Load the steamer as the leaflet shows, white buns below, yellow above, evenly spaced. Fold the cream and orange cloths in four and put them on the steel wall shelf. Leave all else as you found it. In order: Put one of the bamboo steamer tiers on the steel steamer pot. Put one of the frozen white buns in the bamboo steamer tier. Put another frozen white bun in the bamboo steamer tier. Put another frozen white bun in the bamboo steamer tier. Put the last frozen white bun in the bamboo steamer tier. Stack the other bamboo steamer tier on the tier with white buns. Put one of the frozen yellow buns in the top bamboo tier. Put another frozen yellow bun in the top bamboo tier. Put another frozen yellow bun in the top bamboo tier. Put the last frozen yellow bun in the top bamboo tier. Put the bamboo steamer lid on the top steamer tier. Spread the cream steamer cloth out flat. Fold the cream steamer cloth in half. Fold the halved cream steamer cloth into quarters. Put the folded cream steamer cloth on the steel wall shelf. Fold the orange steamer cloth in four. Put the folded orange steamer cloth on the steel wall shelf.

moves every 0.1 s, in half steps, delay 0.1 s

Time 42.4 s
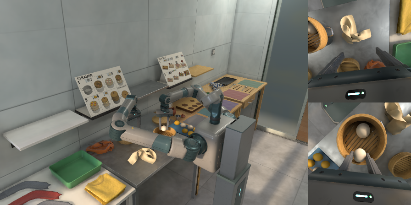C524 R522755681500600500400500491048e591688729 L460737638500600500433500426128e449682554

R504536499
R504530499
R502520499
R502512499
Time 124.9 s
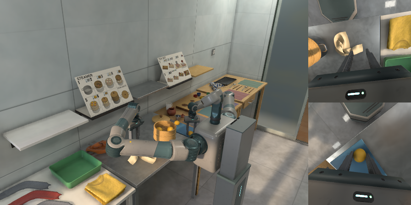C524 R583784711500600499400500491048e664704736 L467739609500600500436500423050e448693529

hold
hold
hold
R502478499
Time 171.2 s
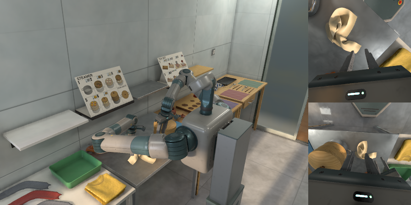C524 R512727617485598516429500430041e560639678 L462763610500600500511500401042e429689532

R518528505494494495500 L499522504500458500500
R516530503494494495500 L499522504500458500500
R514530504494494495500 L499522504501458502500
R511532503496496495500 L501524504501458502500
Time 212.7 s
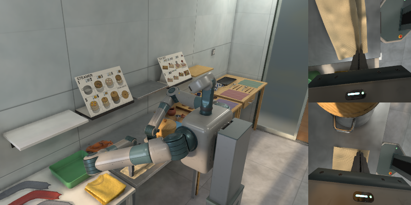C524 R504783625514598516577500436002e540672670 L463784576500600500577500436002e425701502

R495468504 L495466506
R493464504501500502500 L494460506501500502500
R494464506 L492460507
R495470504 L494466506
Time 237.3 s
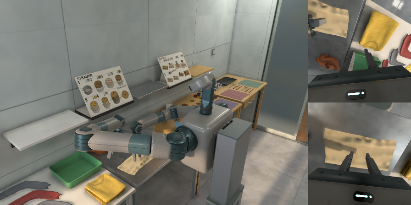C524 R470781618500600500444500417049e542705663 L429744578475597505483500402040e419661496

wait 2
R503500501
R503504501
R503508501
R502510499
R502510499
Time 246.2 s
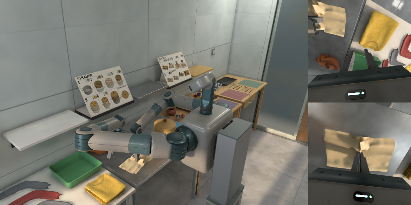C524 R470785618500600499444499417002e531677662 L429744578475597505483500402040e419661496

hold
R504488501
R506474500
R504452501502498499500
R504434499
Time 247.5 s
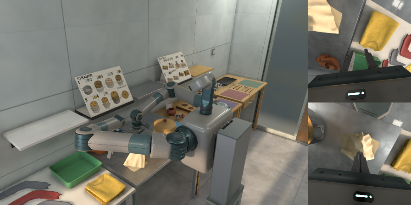C524 R470757619500600500449500414002e534660666 L429744578475597505483500402040e419661496

R500422506500482500500
R500422506499482498500
R500428506500482500500
R500436506500484500500
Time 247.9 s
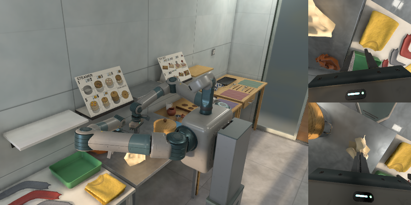C524 R470743620500600500459500409002e537651666 L429744578475597505483500402040e419661496

R501448504500488500500
R501462504502490499500
R503476501
hold
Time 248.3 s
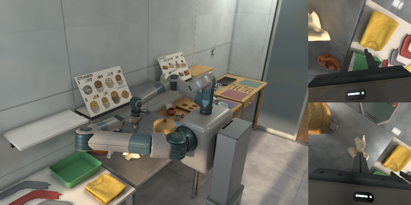C524 R470735621500600501466500406002e538646667 L429744578475597505483500402040e419661496

hold
R502498499
hold
hold
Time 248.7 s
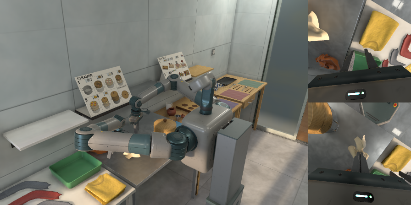C524 R470734621500600501466501406002e538646666 L429744578475597505483500402040e419661496

hold
hold
hold
hold
hold
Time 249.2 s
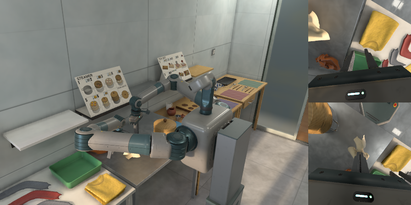C524 R470734621500600501466501406002e538646666 L429744578475597505483500402040e419661496

hold
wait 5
R505480503500496500500
R506458506502492499500
R507430510504486499500e511458496
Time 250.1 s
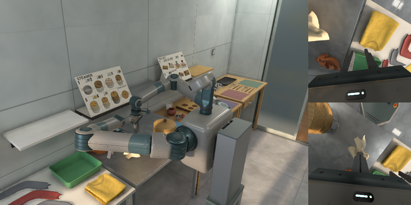C524 R470732621500600501467501405002e538645666 L429744578475597505483500402040e419661496

R511414513506480498500e513448494
R511402513506478498500e517442493
R513398515506478498500
R511398515508478499500
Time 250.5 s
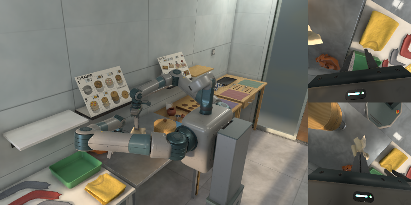C524 R471718623500600504478504402002e541637666 L429744578475597505483500402040e419661496

R511398515508478498500
R512400517508478498500
R512400517508478498500
R514402525508476499500e522452491
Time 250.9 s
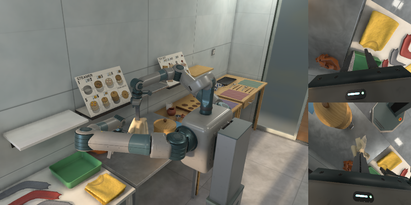C524 R472700626500600508492508401002e545628664 L429744578475597505483500402040e419661496

R516404531508476499500e525454494
R518410543509476501500e532460500
R521418552511476501500e535468506
R522430564516476503500e543472510
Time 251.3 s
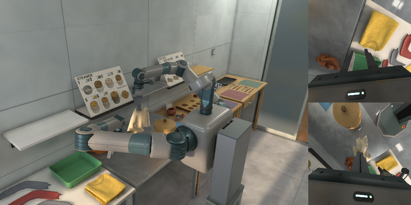C524 R475684632499599513506513401002e550619664 L429744578475597505483500402040e419660496

R523440572519476507500
R525450580521476508500
R527456586521476508500
R529460592522478510500
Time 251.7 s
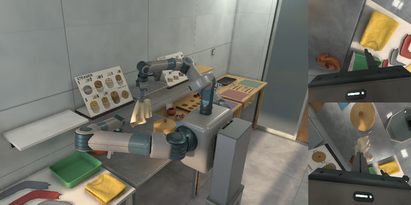C524 R478674645492597523520524405002e559615666 L429744578475597505483500402040e419661496

R528464594522478510500
R528464594522478510500e568502529
R528466594521478508500e570504528
R528464594519478509500e572508528
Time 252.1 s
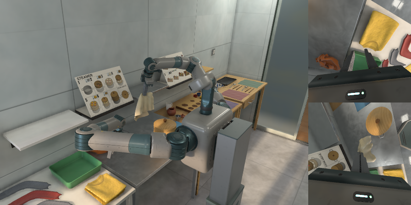C524 R483668661483593534531537413002e570614671 L429744578475597505483500402040e419661496

R528464594519476509500e572514528
R528464594522476510500e572518528
R528466594522478510500e571522526
R525466593522478510500e570524524
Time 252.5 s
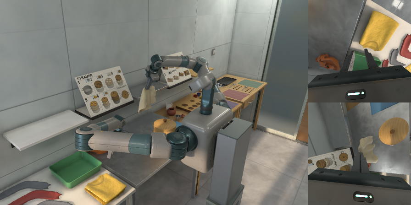C524 R487662678473587541541549423002e584616676 L429744578475597505483500402040e419661496

R524468589519478509500e565526521
R517476562514484506500
R512486530
hold
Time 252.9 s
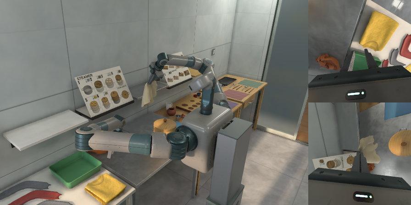C524 R491657692464581546547558434002e596620680 L429744578475597505483500402040e419661496

hold
hold
hold
hold
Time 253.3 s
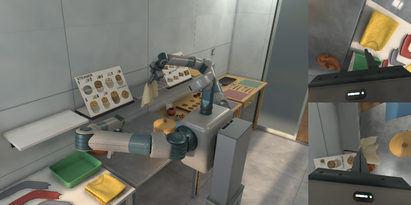C524 R491657692464581547547559434002e597620680 L429744578475597505483500402040e419661496

R501498497
R501498496
hold
hold
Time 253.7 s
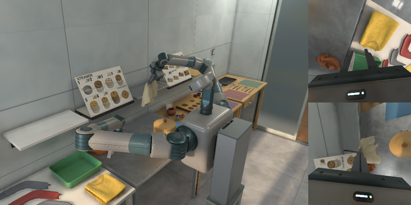C524 R491657692464581547547559434002e597620680 L429744578475597505483500402040e419661496

hold
hold
R508488531508492504500
R514480565515486508500
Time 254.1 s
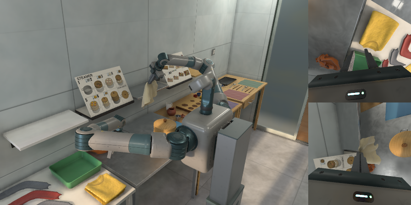C524 R491656693463580547547560435002e597620680 L429744578475597505483500402040e419661496

R518478591518482511500
R519480599516484512500
R515484600514488510500e544532513
R512486599512492511500
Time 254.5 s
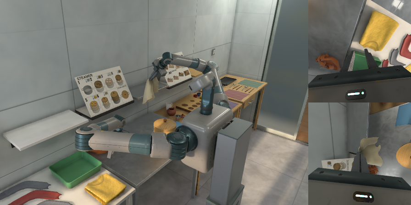C524 R494654708455574550549567445002e605625683 L429744578475597505483500402040e419661496

R508490598512494511500
R506494599512494513500
R504496599512494513500
R504496599512494513500
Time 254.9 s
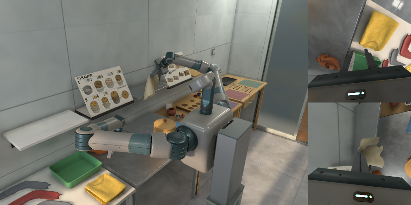C524 R495653728447567552547575452002e612632685 L429744578475597505483500402040e419661496

R506496599512494511500
R504496599512494511500e504526507
R504496597512496511500e500524506
R504496597512496513500e495520506
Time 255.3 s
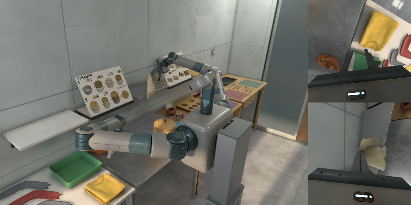C524 R495653744442561554544579458002e613636686 L429744578475597505483500402040e419660496

R502496598512496513500
R500498599512494513500
R491498597512494513500
R484500595512494511500
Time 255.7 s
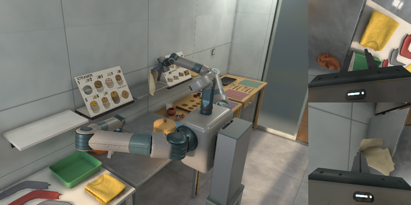C524 R495652762436553556539585465002e613640687 L429744578475597505483500402040e419661496

R477502593
R470504589
R459506584
R453506576
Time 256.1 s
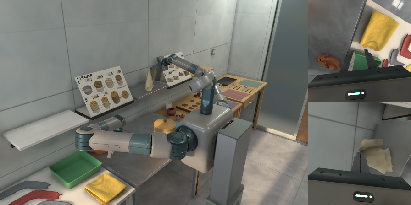C524 R491654779433548556537588469002e603643688 L429744578475597505483500402040e419661496

R458506559503502501500
R466504540
R476502529
R480500523
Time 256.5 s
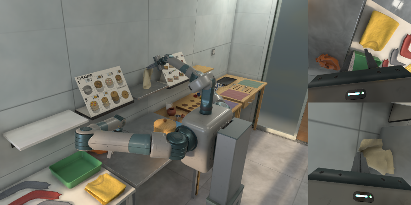C524 R485655790433548556537588470002e583644687 L429744578475597505483500402040e419661496

R484502516
R487504504e380484452
R494504495e420488465
Re456494480
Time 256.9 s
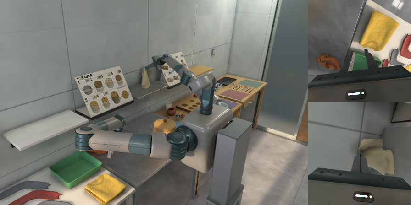C524 R482656794432547556536588470002e565643681 L429744578475597505483500402040e419661496

R505498490
hold
hold
hold
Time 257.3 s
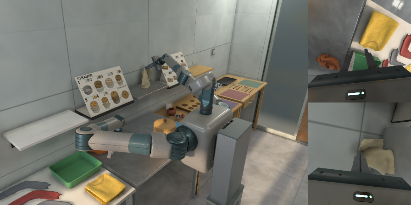C524 R482656794433548557536588470002e559641678 L429744578475597505483500402040e419661496

hold
R509486489e551510524 L501498497499498498520
R515486481e600516544 L503498497501496497500
R523490474e615514545 L506496498501494496500
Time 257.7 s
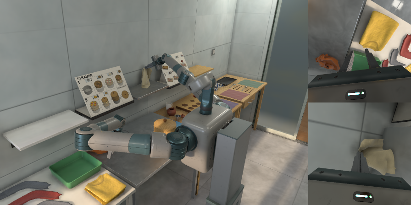C524 R481655794433548557537588470002e561642679 L429744578475597504483500401059e419661496

R526496469 L506496498501494496500
R530484463 L504496499502492493500
R539470450 L503496497503488491500
R550460434 L506496494504484486500
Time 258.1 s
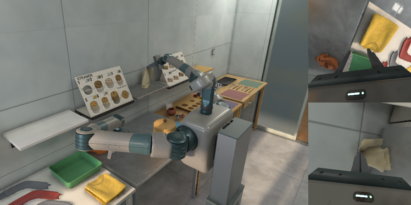C524 R486653790433547557536588470002e581643686 L430744578478598504488501401060e419661496

R557456421501498502500 L509494495503480484500
R558458412498500501500 L511492496505478484500
R550466407493506498500e584474494 L511494496505478482500
R538474402487514493500 L510494497505478482500
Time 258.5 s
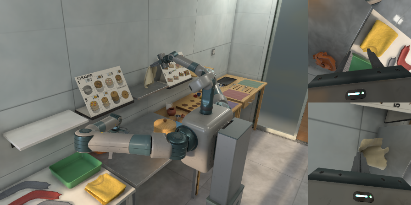C524 R495646777433547558535588470002e603640688 L431743578487599504500504400060e419661494

R526482397482520489500 L509494495505478482500
R519490393479524486500 L507494496505476482500
R513494389478526484500 L510494497505476482500
R511496388479528486500 L510492499505478482500
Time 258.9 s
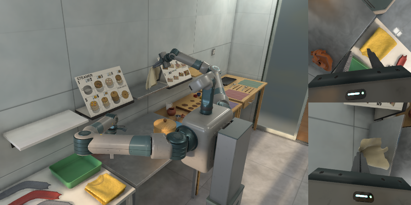C524 R500644759443556560536583457002e612634685 L433742578498600506514506401060e419663491

R508496386479528486500 L510492499503478482500
R509498388479528486500e461450483 L511492496503478482500
R508498386478528484500e454444479 L512494498505478482500
R510498386478530484500 L512494498505478482500
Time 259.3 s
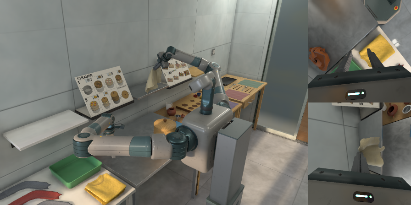C524 R501644740458567561533574441002e609627683 L434741578508599508528506404060e419664489

R509496382476528484500 L510494499505478482500
R507498382476528484500 L513492500505478482500
R503500384476528484500e435444468 L513492500505478482500
R498500387479530486500e432442465 L513494502505476482500
